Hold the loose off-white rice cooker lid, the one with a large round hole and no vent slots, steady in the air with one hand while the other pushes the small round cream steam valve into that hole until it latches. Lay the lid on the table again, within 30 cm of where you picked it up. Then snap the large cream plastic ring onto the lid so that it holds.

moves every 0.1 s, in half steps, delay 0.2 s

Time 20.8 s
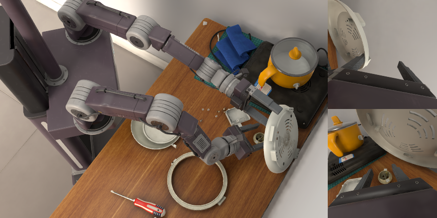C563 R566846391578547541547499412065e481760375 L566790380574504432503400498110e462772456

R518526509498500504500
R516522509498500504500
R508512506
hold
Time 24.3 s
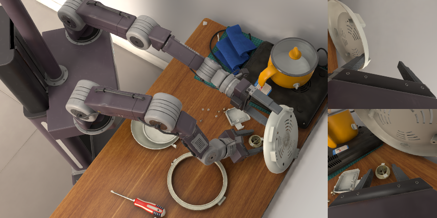C563 R560852387573558536545500411065e480758374 L566790380574504432503400498110e462772456

hold
R498496502500500500496
hold
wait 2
R484476493
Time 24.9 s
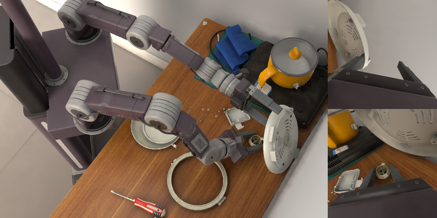C563 R560852387573558536545500411048e480758374 L566790380574504432503400498110e462772456

R466456487
R445444480500498500500
R431444479500494500500
R418448489500482500500
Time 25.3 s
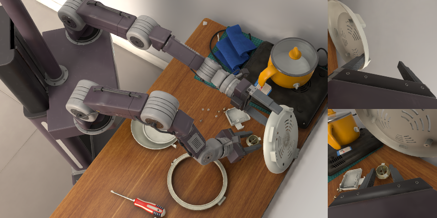C563 R557848386573558536544500410048e478753373 L566790380573504432503400498110e462772456

R414454503500472500500
R417460517502464500500
R423464523502462500500
R425466525500462502500
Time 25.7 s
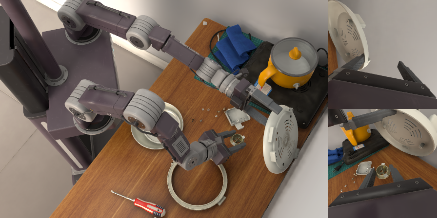C563 R540836384568558545556499417048e468741369 L566790380573504432503400498110e462772456

R427468527500462502500
R427468527500462502500
R427468525502460500500
R427468523502460500500
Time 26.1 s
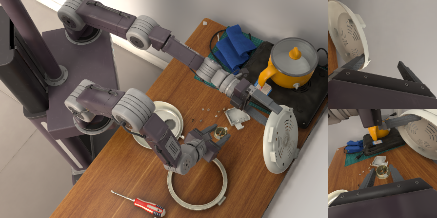C563 R527830388556558560574499432048e462736366 L566790380573504432503400498110e462772456

R427468525500462502500
R425468525500462502500
R427468523500462500500
R431470521502464500500
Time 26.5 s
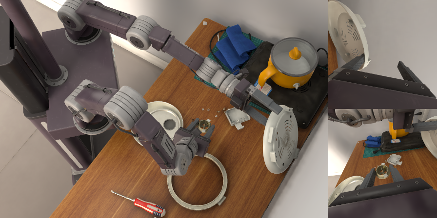C563 R510823393535558573590499457048e457732366 L566790380573504432503400498110e462772456

R439474518500468502500
R451480514500476502500
R466484511500482500500
R480490507
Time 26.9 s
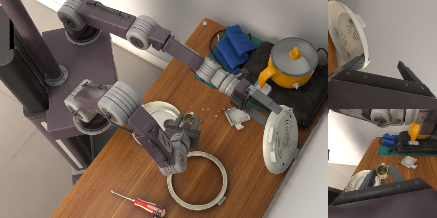C563 R497818397517558579598500479048e454728368 L566790380573504432503400498110e462772456

hold
hold
hold
R498500502500498500500 L480512509502502502500
L461530519504502504500
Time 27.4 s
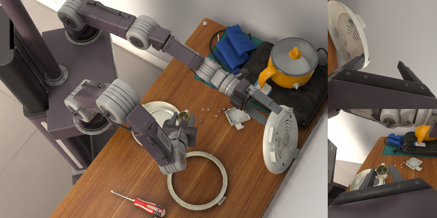C563 R494816398513558580599499485048e453727368 L566790380574504432503400498110e462772456

R498498502500500500500 L447546526508504508500
L443560528514506513500
L443570526515508517500
L447578520517508519500
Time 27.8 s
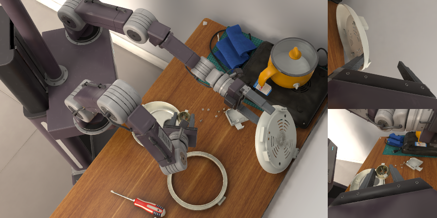C563 R494816398512558581599500485048e454728368 L560796383572508431506400495110e460762457

L455586514519506519500
L462592513521504519500
L468592509521502521500
L474592505521500521500
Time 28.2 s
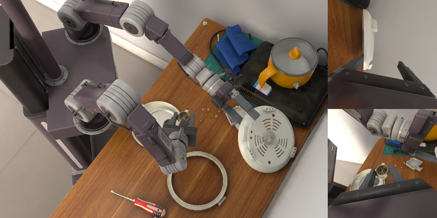C563 R494816398512558581599500485048e454727368 L550812387567525430518403482110e459757459

L482584501519500519500
L488570500517500517500
L494554502514500513500
L494538504512500508500
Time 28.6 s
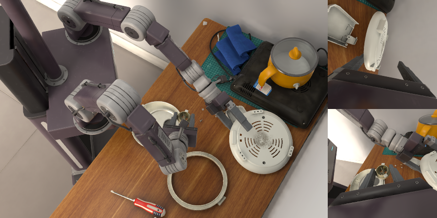C563 R494816398512558581599500485048e454727368 L545832388562544435531410468110e459761456

L490520508506500506500
L485504513502500502500
L481498517
L479498521
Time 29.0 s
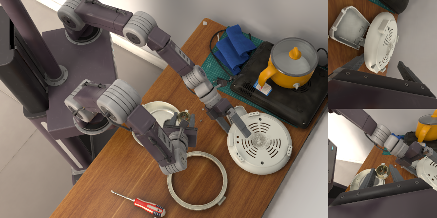C563 R494816398512558581599500485048e454727368 L544841388558554439537416461110e460765455

L479498519
L481496519
L481484519
L481468519
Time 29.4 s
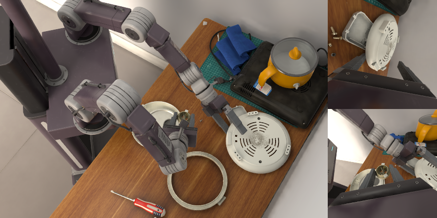C563 R494816398512558581599500485048e454727368 L540841392558554439537416461110e459761457

L481462519
L481466517
L488478512
hold
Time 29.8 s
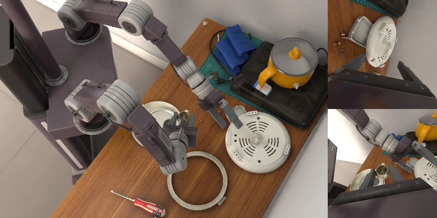C563 R494816398512558581599500485048e454727368 L537836396558554439537416461110e458754459

hold
hold
L483480515
L469460531502502500460
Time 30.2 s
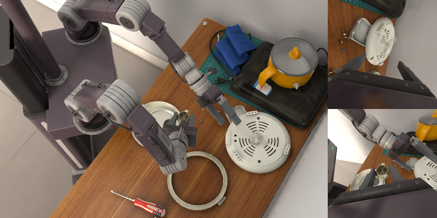C563 R494816398512558581599500485048e454727368 L535833397558554439537416461110e457751460

L450448542506508496460
L436454546510516494460
L432470542514522491461
L437488536518528489500
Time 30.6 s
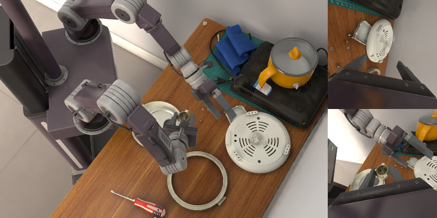C563 R494816398512558581599500485048e454727368 L530827402557555439536416459089e453742463

L439500530520530489500
L439502530522530489500
L439502532522530489500
L439502534520530489500
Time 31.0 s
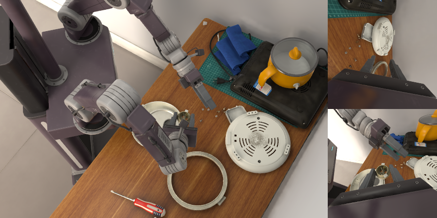C563 R494816398512558581599500485048e454728368 L517824410550558436521420444050e448733469

L439502536520530489500
L439502538520530489500
L439504538522530491500
L441504538522530491500
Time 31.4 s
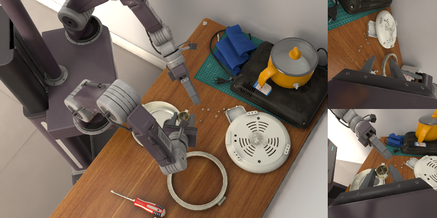C563 R494816398512558581599500485048e454728368 L506824416543563436504428431050e443727473

L442504540520530489500
L442504542520532489500
L442504544522530489500
L442506542522530489468
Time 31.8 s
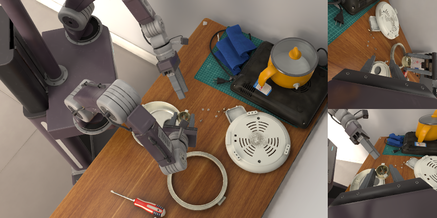C563 R494816398512558581599500485048e454728368 L493825424534571438480441422050e438722477

L446512540520530489500
L453522536520530489500
L465542519518524491500
L480556499512516494500
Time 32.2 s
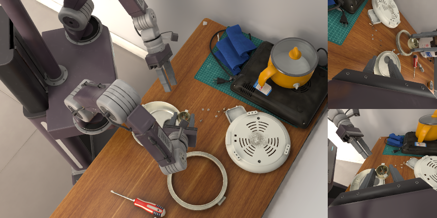C563 R494816398512558581599500485048e454728368 L481826433528577443459456420026e433718481

L494554488506508498500
L505540486
L504520490
L500504498500500500500
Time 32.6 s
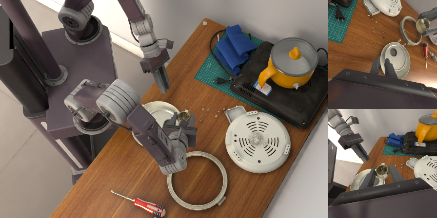C563 R494816398512558581599500485048e454728368 L477835434525581447447465422018e438722477

hold
L498498502
hold
hold
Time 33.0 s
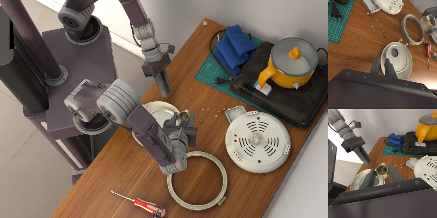C563 R494816398512558581599500485048e454728368 L478839432524581447447465423018e441724476

L506516490
L513534480500502500500
L515542475
L513538474
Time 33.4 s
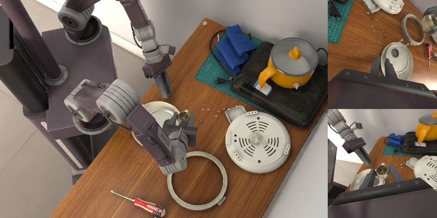C563 R494816398512558581599500485048e454728368 L478840432524581447447465423018e442725475

L509532478
L507526484
L502514492
hold
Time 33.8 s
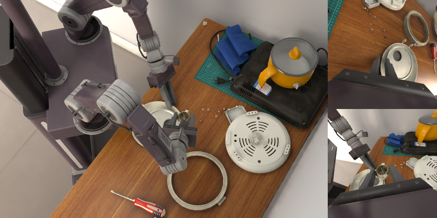C563 R494816398512558581599500485048e454728368 L481850426524581447446465423018e448733470

hold
L498498502500500498482
hold
hold
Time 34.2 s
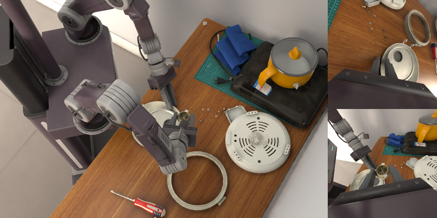C563 R494816398512558581599500485048e454728368 L482851425524581447446465423018e449734468

hold
hold
hold
R499496516 L500468502
R501494532 L502438504498502502500
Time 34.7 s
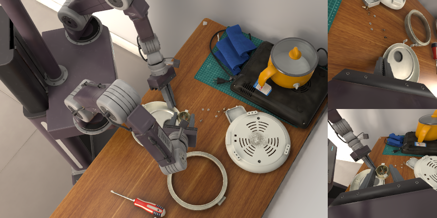C563 R494816398512558581599500485048e454728368 L482851425524581447446466423004e449734468

R502494544 L515418517498508502500
R504492550 L533414533498516500500
R506492558 L556428550498526498500
R508492562 L570450565498532500500
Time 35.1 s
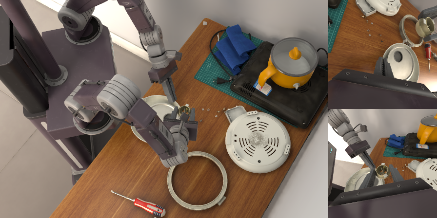C563 R495816403512558581599500485048e454726371 L483841426522581446444466425004e444727473

R508492558 L575464573498536500500
R506492554 L573466575500534500500
R504494546 L567466571500532498500
R503494538 L560470562500530498500
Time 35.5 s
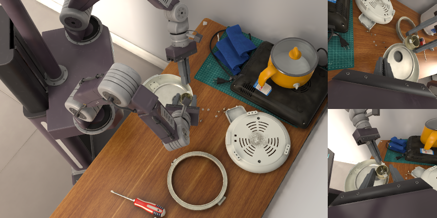C563 R497814417512558580599500485048e454724378 L498828440507581442426465442004e447727484

R501494530 L546476548498524500500
R501496522 L533484533498516500500
R500496512 L517490519
hold
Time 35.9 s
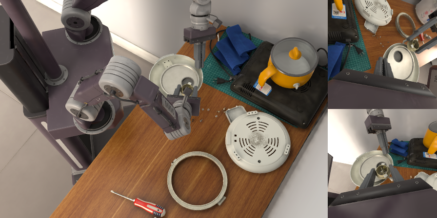C563 R498814425512558581599500485048e455722383 L510823452496581442416465458004e456737491

hold
hold
hold
hold
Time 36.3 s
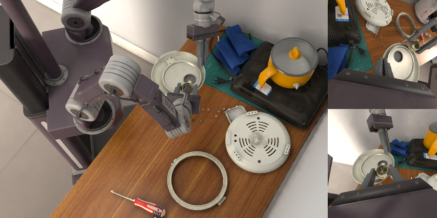C563 R498813425512558581599500485048e455722384 L512822454495581442415466459004e457739492

hold
hold
L496498500
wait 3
R501500524
R506502550
R508504564498500500500 L496498500498500502500
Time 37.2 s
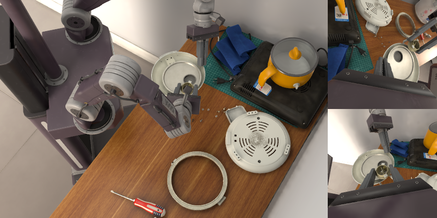C563 R498813425512558581599500485048e455722384 L512822453495581442415466459004e457739492

R508508562
R504516544498500498500
R503522524
R500522510 L498496500
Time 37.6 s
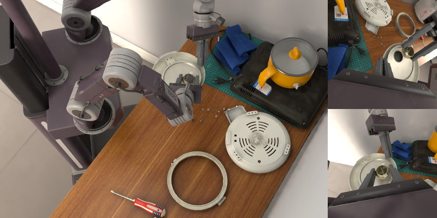C563 R500815437512559580599500486048e456722390 L511822453495581442415466459004e458739492

R498518504500502500511
R498510500
hold
hold
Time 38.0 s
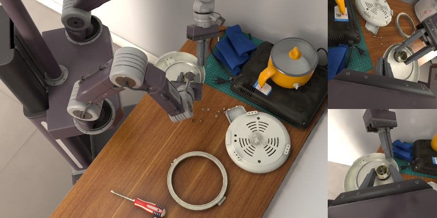C563 R500820440512559580599499485048e460724391 L512822453495581442415465459004e458739492

R498494502
R496470502504502506500
R496446500507504514511
R495446486511508522500
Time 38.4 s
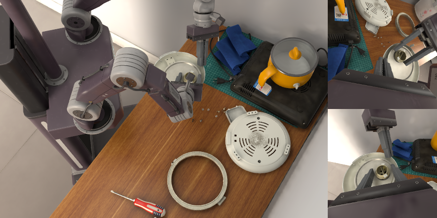C563 R500820440513559580599499485059e460724391 L512822453495581442415466459004e458739492

R491460474513510526500
R489478464517510531500
R489490460517510533500
R490494456517512533500
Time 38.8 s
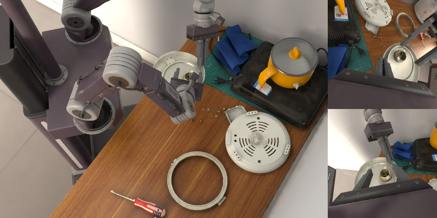C563 R499810437509555583597515480070e456722389 L511822453495581441415466459004e458739492

R490494456517512531500
R488494458517512531500
R490494458515510533500
R490492458515510533500
